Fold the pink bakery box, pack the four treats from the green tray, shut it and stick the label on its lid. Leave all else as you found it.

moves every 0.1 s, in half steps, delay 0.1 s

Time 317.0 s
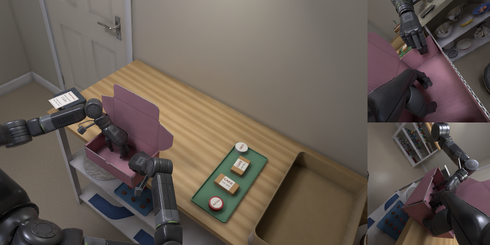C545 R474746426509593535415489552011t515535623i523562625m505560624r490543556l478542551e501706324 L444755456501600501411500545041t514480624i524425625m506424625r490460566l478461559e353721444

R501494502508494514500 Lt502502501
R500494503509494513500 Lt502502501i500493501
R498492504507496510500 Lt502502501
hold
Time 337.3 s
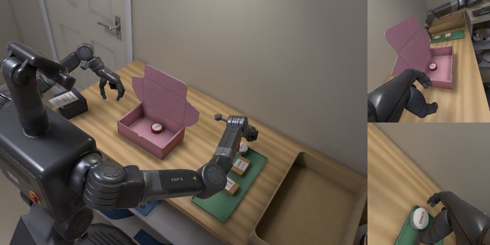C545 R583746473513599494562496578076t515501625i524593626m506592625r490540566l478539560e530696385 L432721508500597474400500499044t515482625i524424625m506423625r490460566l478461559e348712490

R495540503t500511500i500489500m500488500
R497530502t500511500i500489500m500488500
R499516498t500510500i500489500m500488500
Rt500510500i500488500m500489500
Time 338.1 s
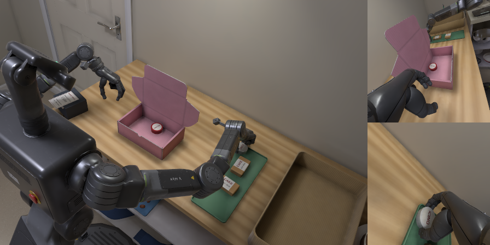C545 R583753474513599494562496578052t515512624i524579625m506580625r490540565l479539558e528698387 L432721508500597474400500499044t515482625i524424625m506423625r490460566l478461559e348712490

R499460498t501512499i500494500m500492499r500500497
R492426496500496500500m500491499r500500497l501500498
R461408486500480500500l500500498e528468456
R424418473498460501500t500512499r500500497l500500498
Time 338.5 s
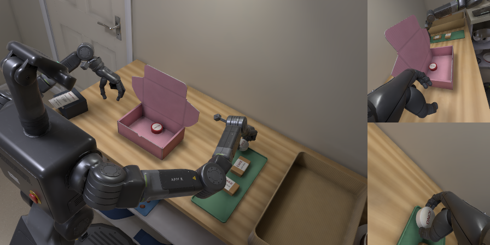C545 R581742473513599495559497581051t516512624i524578625m506579626r490540561l479540555e531695383 L432721508500597474400500499044t515482625i524424625m506423625r490460566l478461559e348712490

R391438460497440502500
R372458454498428504500r500501497l500501498
R360470452498424504500
R360472452498424504500
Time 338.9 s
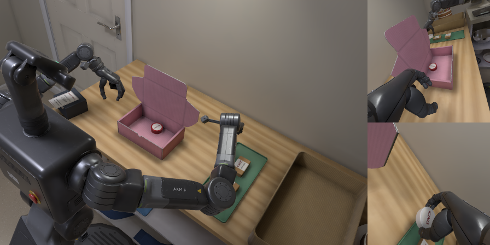C545 R558732466514599499519498598051t515512625i524578625m506579626r490541558l479540553e535693365 L432721508500597474400500499044t515482625i524424625m506423625r490460566l478461559e348712490

R359472453496422505500r499501498l500501498
R359472458496422505500
R359476470498426504500
R359480488500432503500t499512498r500501499e500500514
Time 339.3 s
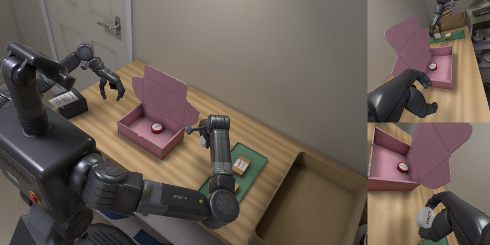C545 R531728458512599504469500595051t515512625i524578625m506579626r490542556l478541551e536692358 L432721508500597474400500499044t515482625i524424625m506423625r490460566l478461559e348712490

R362488520500442503500e496508550
R369494547501452502500e490514579
R374498565504460502500e481520594
R379500569504464502500e475520599
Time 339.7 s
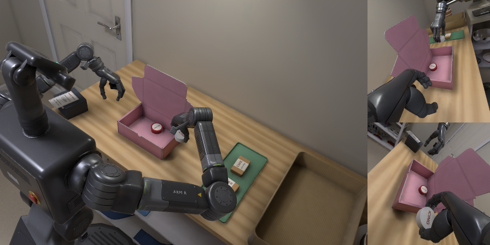C545 R505726465509599508438499579051t515512624i524577625m506579626r490542556l478542551e534694370 L432721508500597474400500499044t515482625i524424625m506423625r490460566l478461559e349712490

R379502569504464502500e467518602
R382504565504464499500
R391520553504468499500
R409542538503476500500
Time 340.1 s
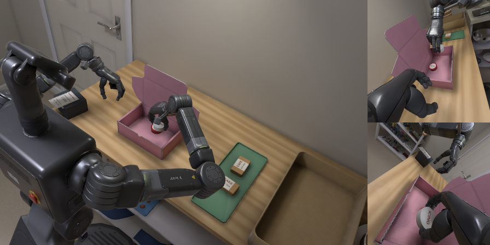C545 R483728479507599512422498562051t514512624i524577625m506579626r490542556l478542551e527698390 L432721508500597474400500499044t515482625i524424625m506423625r490460566l478461559e349712490

R439568514503486500500
R468582496503494500500
R487584485
R494574485
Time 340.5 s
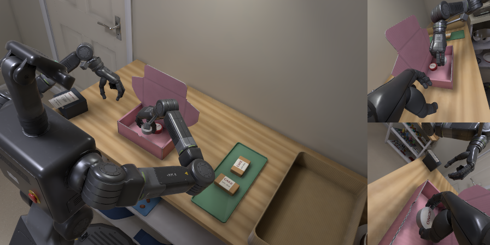C545 R474743480506599513418497557051t514512624i524577625m506579626r490542556l478542551e522706392 L432721508500597474400500499044t515482625i524424625m506423625r490460566l478461559e348712490

R496558491
R498544494
R499522498
hold
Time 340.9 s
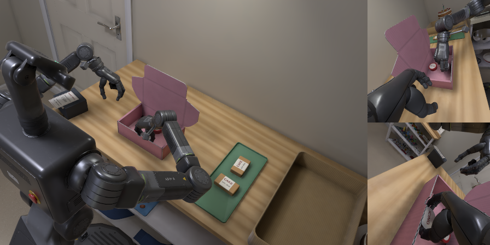C545 R473753479505599514418497557051t514512624i524577625m506579626r490542556l478542551e521710390 L432721508500597474400500499044t515482625i524424625m506423625r490460566l478461559e348712490

R500498497
Rt501513500m500492498r500501500
hold
hold
hold
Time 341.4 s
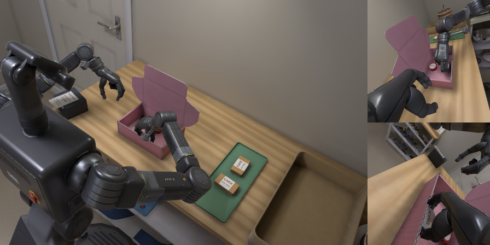C545 R473753479505599514418497557051t515512625i524577625m506579625r490543556l478542551e521710390 L432721508500597474400500499044t515482625i524424625m506423625r490460566l478461559e348712490

R501500494
R503500493
hold
hold
hold
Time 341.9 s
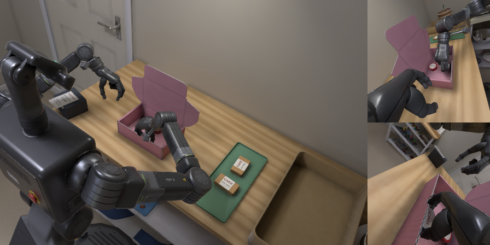C545 R473753479505599514418497557053t515511625i524578626m507580626r490543556l478542551e521710389 L432721508500597474400500499044t515482625i524424625m506423625r490460566l478461559e348712490

Rt500507500i500498500m500496499
Rt500501500i500499500m500499500
Rt500499500i500501500m500501500
Rt500498500i500502500m500501500
Rt500498500i500502500m500502500
Rt500497500i500503500m500503500
Rt500493500i500509500m500509500r500499502l500499502
Rt500493500i500511500m500509500r500500504l501497503
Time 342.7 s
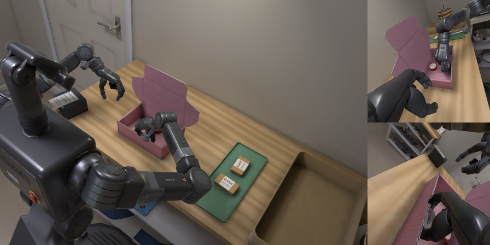C545 R473753479505599514418497557061t515507625i524583626m507584626r490543556l478541551e521710389 L432721508500597474400500499044t515482625i524424625m506423625r490460566l478461559e349712490

Rt500496500r500499504l501498505
Rr500497504l500499503
Rr500497504l500500502
Rr500499504l500500502
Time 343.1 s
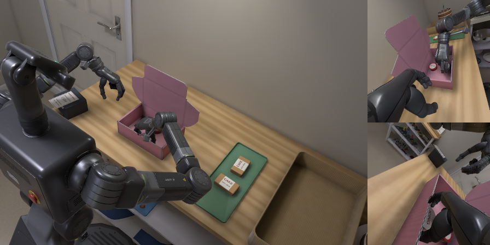C545 R473753479505599514418497557073t514503625i524591626m507591626r490540562l478539556e521710389 L432721508500597474400500499044t515482625i524424625m506423625r490460566l478461559e349712490

R500482500r500501503
R501452502r500500502l501500502
R506416505r500500502e517458517
R516388508500502500500l500500502
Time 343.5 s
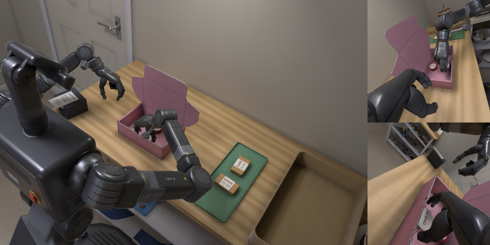C545 R474745479505599514418497557073t514503625i524591626m507591626r490540565l479539558e522707391 L432721508500597474400500499044t515482625i524424625m506423625r490460566l478461559e349712490

R536390499498510501500
R567412474498524501500l500500501
R595446444496536501500
R612472426496546501500
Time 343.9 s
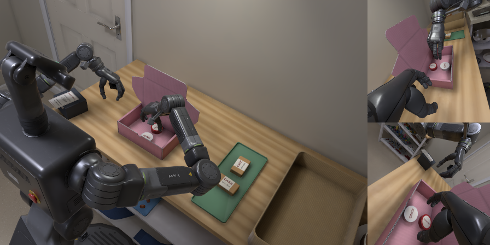C545 R485728476507599512426497568073t514503625i524591626m507591626r490540566l479539559e529698385 L432721508500597474400500499044t515482625i524424625m506423625r490460566l478461559e349712490

R615488416496548501500
R616496415497550500500
R613496417497550500500
R614498419497552500500e515468386
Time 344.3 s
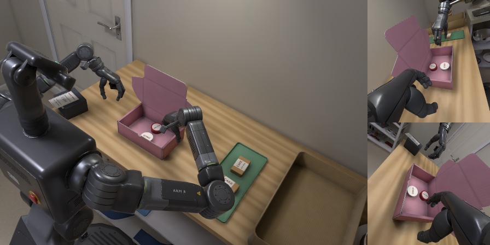C545 R508726459510599507453498588073t514503625i524591626m507591626r490540566l479539559e535694362 L432721508500597474400500499044t515482625i524424625m506423625r490460566l478461559e348712490

R614504419500556500500e507466385
R614512419503566500500e498466386
R610520420507572500500
R608522424509574499500
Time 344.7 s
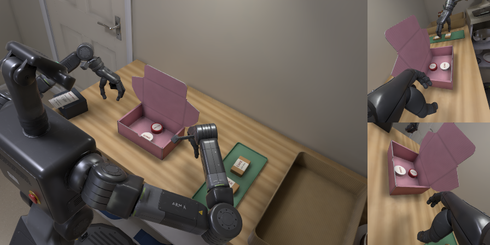C545 R530729443511599504494497600073t514503625i524591626m507591626r490540566l479539559e535688340 L432721508500597474400500499044t515482625i524424625m506423625r490460566l478461559e349712490

R606522425510574497500
R605524427510574497500
R601528431509572496500
R594536436508568497500
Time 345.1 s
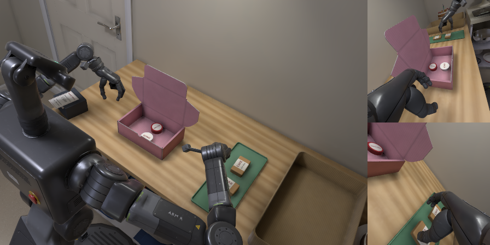C545 R551734429515599504542490590073t514503625i524591626m507591626r490540566l479539559e532683326 L432721508500597474400500499044t515482625i524424625m506423625r490460566l478461559e349712490

R572546449508554497500
R539560472504530499500
R515558490502512499500
R500536500
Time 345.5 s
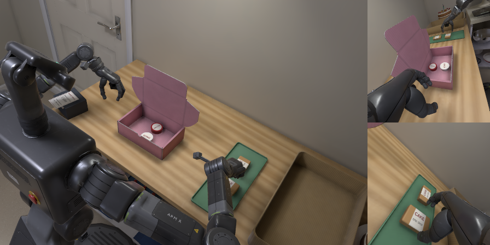C545 R561744422517599504563486576073t514503625i524591626m507591626r490540566l479539559e530684324 L432721508500597474400500499044t515482625i524424625m506423625r490460566l478461559e349712490

hold
hold
R497496500
hold
hold
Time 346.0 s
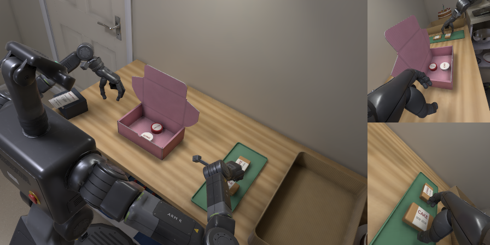C545 R561746422517598504563486576073t514503625i524591626m507591626r490540566l479539559e530685324 L432721508500597474400500499044t515482625i524424625m506423625r490460566l478461559e349712490

hold
R497496502
hold
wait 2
R498516501500498500500i500498500m500498500
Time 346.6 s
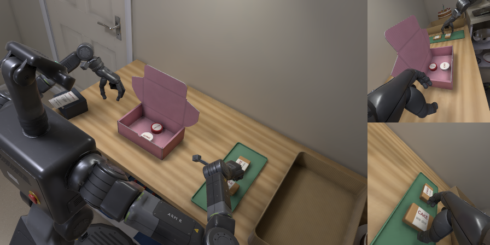C545 R561746422517598504563486576073t514503625i524591626m507591626r490540566l479539559e530685324 L432721508500597474400500499044t515482625i524424625m506423625r490460566l478461559e349712490

R500532503500496500500t501505500i500493500m500492500
R498540501t501510500i500488500m500488500
R500530500i500488500m500488500
R497518500t500509500i500488500m500488500
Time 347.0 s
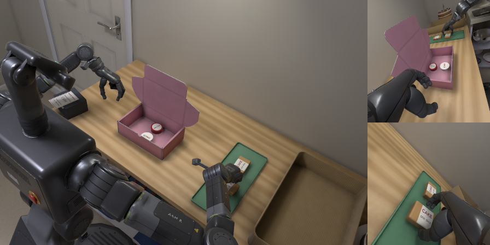C545 R561752422517598504562486577054t515511625i524580626m507580626r490540566l479539559e530688325 L432721508500597474400500499044t515482625i524424625m506423625r490460566l478461559e349712490

Rt500504500i500490500m500500499
Rt500502499i499500499m500499499
Rt501507499i499499499m500498498r500500497l500501498
Rt501511499i499497499m500495499l501500497
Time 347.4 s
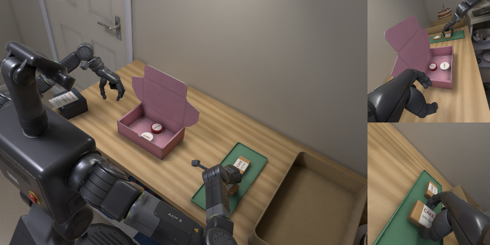C545 R561753423517598504562486577052t515511624i524578625m507579625r490540566l479539559e530688326 L432721508500597474400500499044t515482625i524424625m506423625r490460566l478461559e349712490

R499494498r500500497l501501497
R498462501t501512499i499493499m499493499r500500497l501501498
R493426505500496500500t501511499m499492499r500500497l501500498
R472408520497476500500r500500497l500500498
